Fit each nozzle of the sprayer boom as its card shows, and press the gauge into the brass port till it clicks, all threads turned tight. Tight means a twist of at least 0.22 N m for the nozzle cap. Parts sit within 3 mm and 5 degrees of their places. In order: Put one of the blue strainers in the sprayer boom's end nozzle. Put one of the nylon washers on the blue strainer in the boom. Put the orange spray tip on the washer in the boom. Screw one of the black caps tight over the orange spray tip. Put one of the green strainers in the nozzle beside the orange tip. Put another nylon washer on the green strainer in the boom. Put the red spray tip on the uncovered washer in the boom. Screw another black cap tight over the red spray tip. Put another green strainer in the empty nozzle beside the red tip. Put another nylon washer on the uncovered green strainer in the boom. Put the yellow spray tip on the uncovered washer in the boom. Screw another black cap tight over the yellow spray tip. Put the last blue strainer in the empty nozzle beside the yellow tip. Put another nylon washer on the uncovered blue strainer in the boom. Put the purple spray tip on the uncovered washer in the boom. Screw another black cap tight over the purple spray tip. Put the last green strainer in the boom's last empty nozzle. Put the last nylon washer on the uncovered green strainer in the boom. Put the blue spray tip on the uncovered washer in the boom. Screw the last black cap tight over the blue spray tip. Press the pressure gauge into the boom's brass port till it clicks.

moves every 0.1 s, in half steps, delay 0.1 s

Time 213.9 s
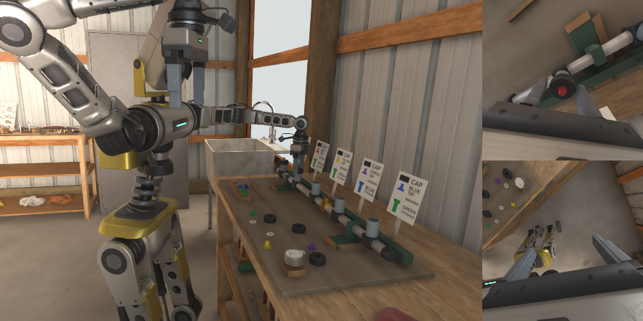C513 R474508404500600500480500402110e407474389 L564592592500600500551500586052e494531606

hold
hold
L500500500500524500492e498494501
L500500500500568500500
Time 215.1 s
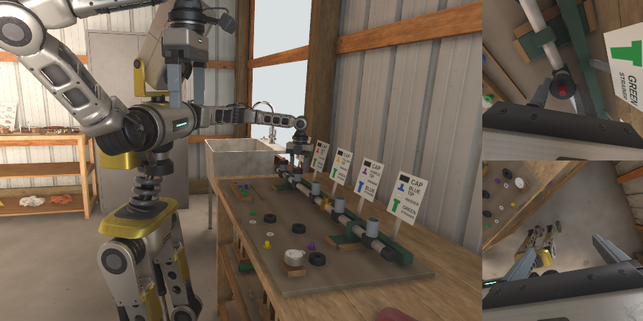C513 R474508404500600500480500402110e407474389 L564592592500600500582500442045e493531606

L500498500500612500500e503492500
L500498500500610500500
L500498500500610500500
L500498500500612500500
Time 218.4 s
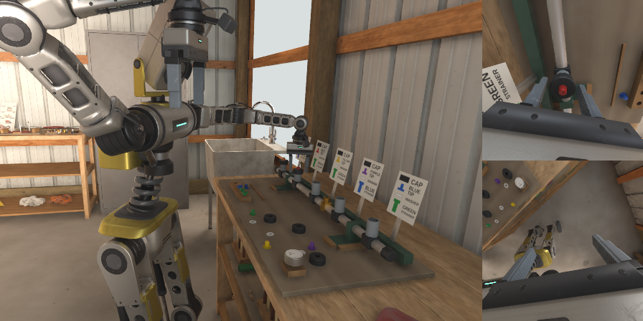C513 R474508404500600500480500402110e407474389 L564592593500600500400500490057e493530606

L500500500500390500500
L500500500500390500500
L500500500500390500500
L500500500500388500500e504494499
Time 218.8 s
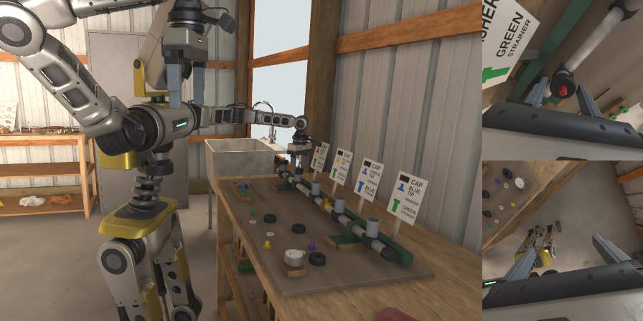C513 R474508404500600500480500402110e407474389 L564592592500600500439500421057e493531606

L500500500500388500500
L500498500500390500500
L500500500498390501500
L500502500500390500500
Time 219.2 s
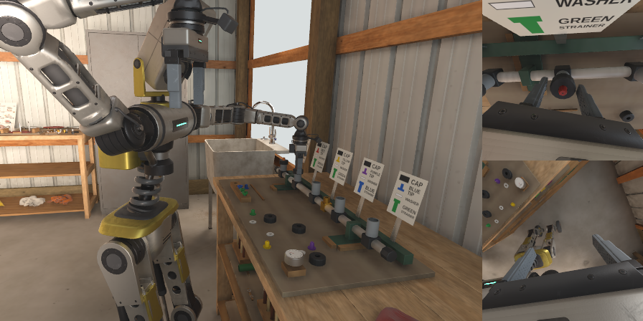C513 R474508404500600500480500402110e407474389 L564591592500600500516500401057e494530606

L500500500500390500500
L500498500500390500500e497492502
L500500500500388500500
L500500500500388500500
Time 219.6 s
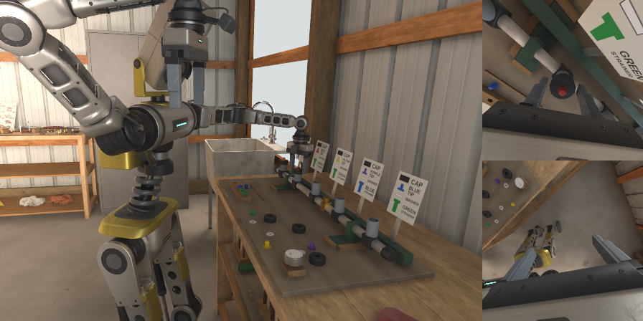C513 R474508404500600500480500402110e407474389 L564592592500600500583500444057e494530606

L500502500500390500500
L500500500500390500500
L500500500500390500500
L500500500500390500500
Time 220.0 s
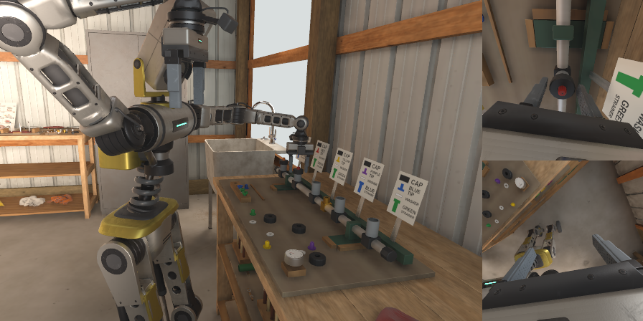C513 R474508404500600500480500402110e407474389 L564592592500600500597500523057e494531606

L500500500500390500500e497492502
L500500500500396500500
L500498500500434500500
L500500500500476500500
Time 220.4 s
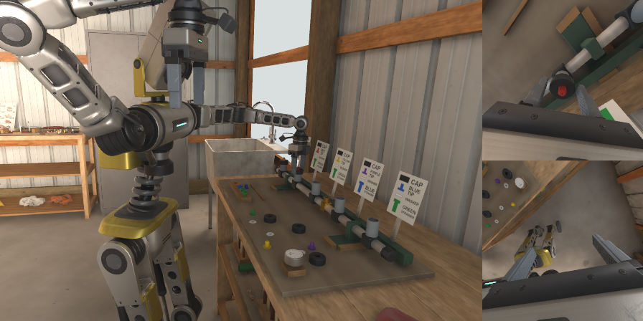C513 R474508404500600500480500402110e407474389 L564592592500600500555500584057e494530606

hold
hold
L500500500500500500482
hold
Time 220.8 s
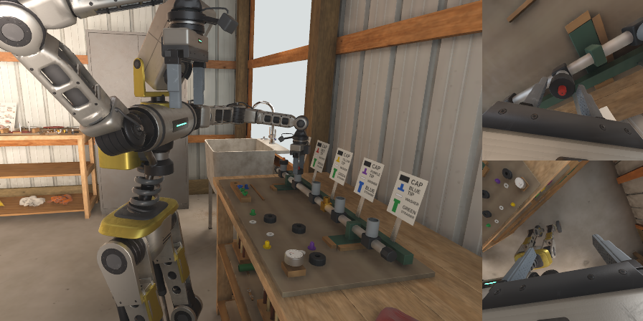C513 R474508404500600500480500402110e407474389 L564592592500600500551500586056e493530606

hold
hold
L500500500502508499492
L500500500502544499500
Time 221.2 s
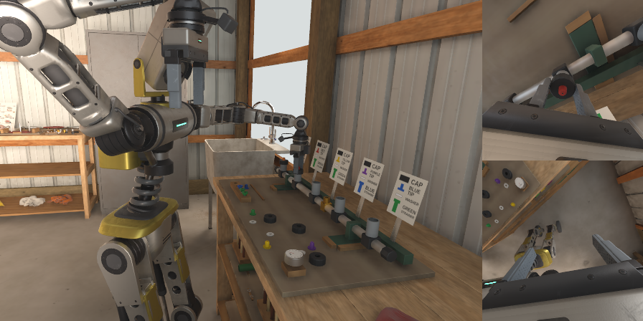C513 R474508404500600500480500402110e407474389 L564592592500600500553500585045e493530606

L500500500502584499500
L500500500502602499500
L500500500502606499500
L500500500500606500500
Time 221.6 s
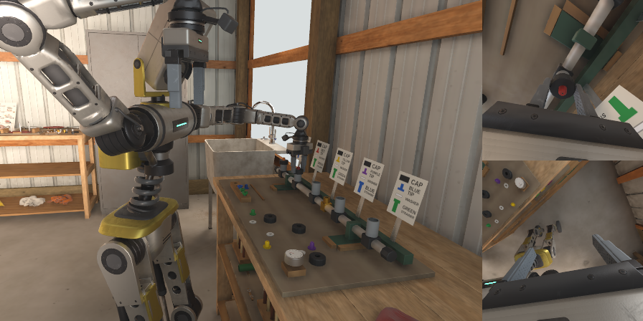C513 R474508404500600500480500402110e407474389 L564592592500600500595500533045e493531606

L500500500500606500500
L500500500500606500500e498494501
L500500500500606500500
L500500500499606498500
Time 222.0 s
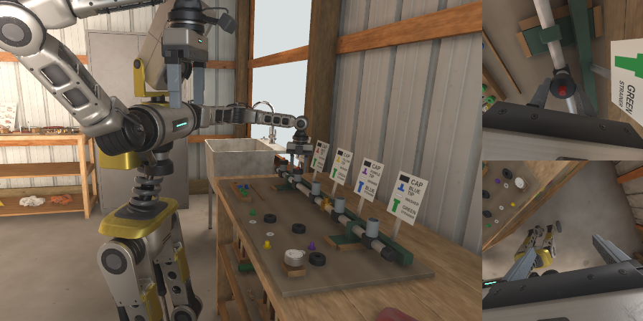C513 R474508404500600500480500402110e407474389 L564592592500600500590500456045e494530606

L500500500499606498500
L500498500499606498500
L500498500499606498500
L500498500500606500500e498496501
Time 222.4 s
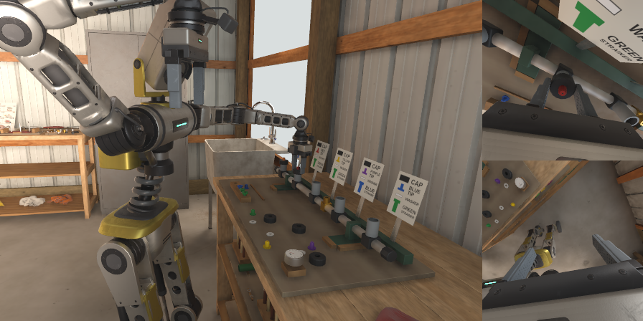C513 R474508404500600500480500402110e407474389 L564592592500600500533500405045e494531606

L500498500500606500500
L500498500500606500500
L500498500498606501500
L500498500498606501500
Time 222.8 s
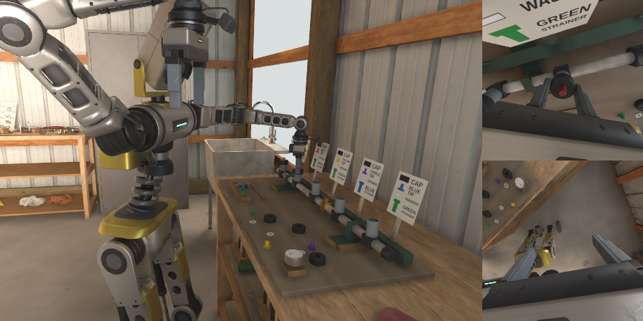C513 R474508404500600500480500402110e407474389 L564592592500600500456500410045e493531606

L500498500498608501500e500494500
L500498500498608501500
L500498500498606501500
L500498500498606501500
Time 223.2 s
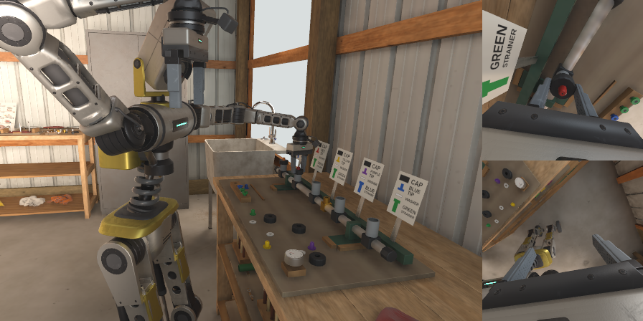C513 R474508404500600500480500402110e407474389 L564592592500600500405500468045e493530606

L500498500498606501500
L500498500500606500500
L500498500500600500500e503492500
L500498500501576502500
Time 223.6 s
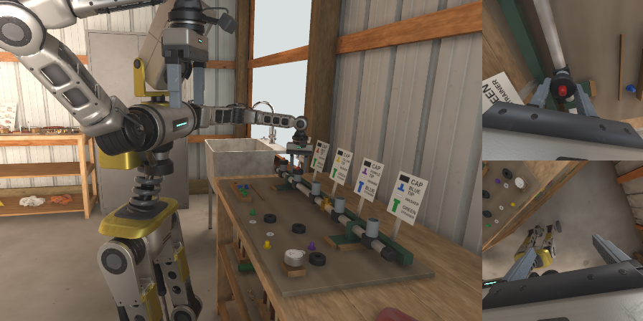C513 R474508404500600500480500402110e407474389 L564592592500600500409500542045e493530606

L500498500500552500500
L499498498500542500500
L499498498500538500500
L499498498500526500500
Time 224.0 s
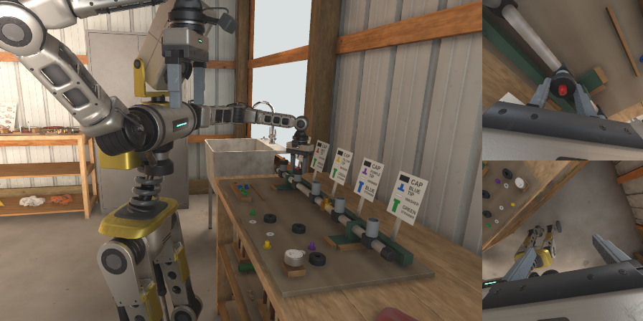C513 R474508404500600500480500402110e407474389 L564592593500600500425500566045e494530606

hold
L499498498500510500500
hold
L499498498500508500511
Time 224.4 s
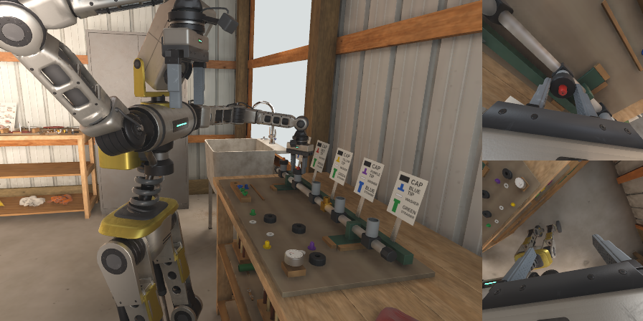C513 R474508404500600500480500402110e407474389 L564592592500600500427500569045e494530606

hold
hold
hold
L500498503
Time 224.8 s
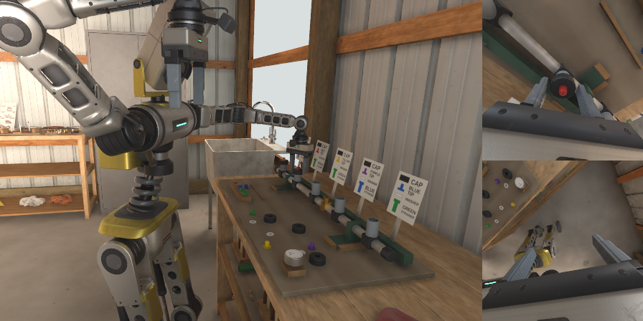C513 R474508404500600500480500402110e407474389 L564592592500600500429500571056e493530606

L500482503
L497464500500494500500
L482452496500466500500
L460452492500434500500
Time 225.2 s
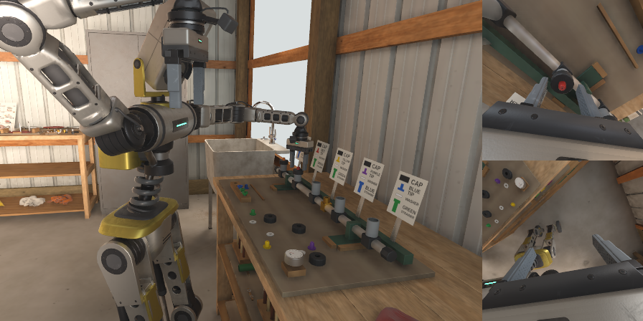C513 R474508404500600500480500402110e407474389 L563585592500600500423500563056e492529607

L436468489500418500500
L416488486500416500500
L408504484498416501500
L408510484498416501500
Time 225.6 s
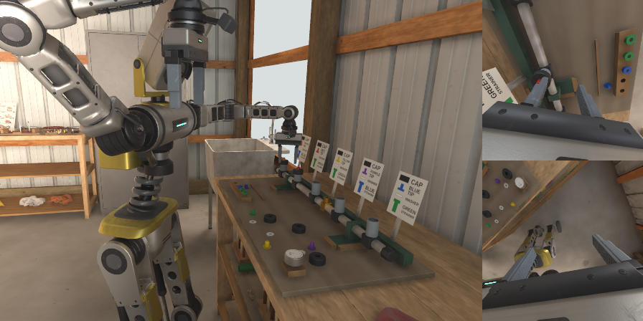C513 R474508404500600500480500402110e407474389 L546581589501600500400501507056e478528614

L410516483500416503500
L410518483500416503500
L410524483498414501500
L410528483498414501500e428498512
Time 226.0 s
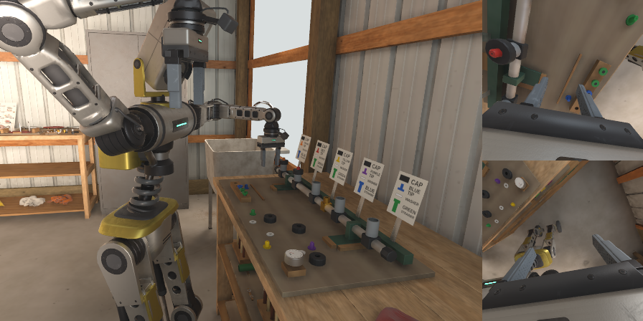C513 R474508404500600500480500402110e407474389 L527585586500600500415501447056e463527619

L412534484498416501500e430502508
L418538485500416500500e433500506
L425550485500416500500e442496502
L435558488498416501500e457494499
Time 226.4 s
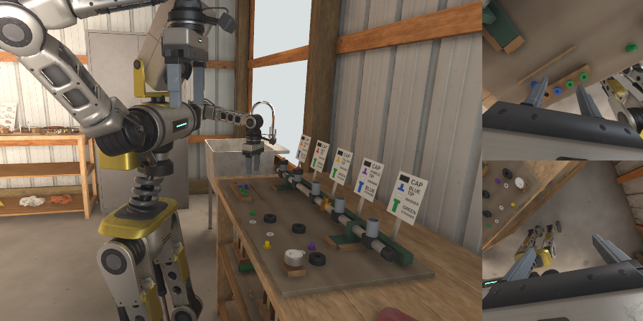C513 R474508404500600500480500402110e407474389 L509593582501600501462501408056e448527620

L453558492498416501500e474496499
L475552496498420501500e493498500
L489538498500440500500
L497522500500462500500
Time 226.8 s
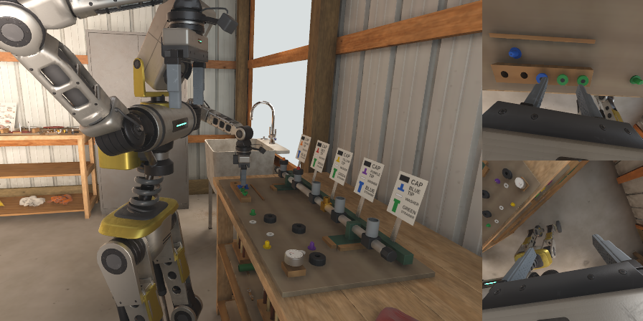C513 R474508404500600500480500402110e407474389 L502604581500600500516500401056e446526619

L500508500500482500500
hold
hold
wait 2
L500500500500500500479
